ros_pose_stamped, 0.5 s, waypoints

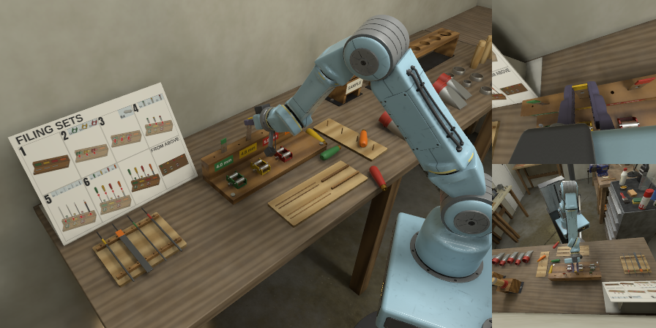R 653 -169 152, 80 -35 -50, -45 -89 -10, 19. Camera 260 765 819, 31 -71 -63, -92 -39 -1
pose: {position: {x: 0.6530, y: -0.1686, z: 0.1522}, orientation: {x: 0.834, y: -0.227, z: 0.497, w: 0.073}}
gripper: {position: 0.0190}

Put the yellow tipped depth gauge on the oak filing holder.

pose: {position: {x: 0.6562, y: -0.1636, z: 0.1477}, orientation: {x: 0.841, y: -0.205, z: 0.489, w: 0.109}}
gripper: {position: 0.0001}
